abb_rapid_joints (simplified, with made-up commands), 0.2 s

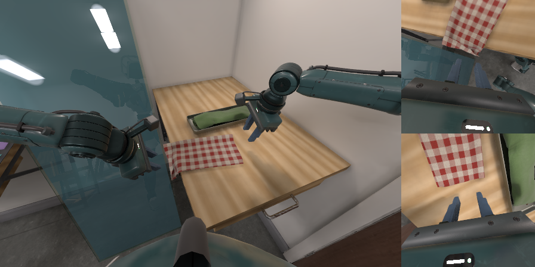R joints 98 48 -100 101 92 -72 -45, 505 -184 896, 18 16 -97, 97 14 21, 39. L joints 119 48 -126 136 65 -50 26, 399 120 893, 42 -27 -87, -88 -37 -31, 31. Torso joints 315. Base. Head -2 42. Camera 113 -3 1250, 74 -3 -67, -4 -100 0
T_ROB_R: MoveAbsJ [98.4,47.6,-99.6,101.4,91.8,-71.8,-45.4], v10, fine, tool0;
T_ROB_R: g_MoveTo 39.0;
T_ROB_L: MoveAbsJ [119.2,47.7,-125.9,135.7,65.4,-49.8,25.6], v10, fine, tool0;
T_ROB_L: g_MoveTo 31.3;
Set_torso [315.3];
Set_base [0.0,0.0,0.0];
Set_head [-2.1,41.9];

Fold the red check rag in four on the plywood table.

T_ROB_L: MoveAbsJ [117.7,47.2,-124.7,134.8,67.0,-50.8,15.2], v30, fine, tool0;
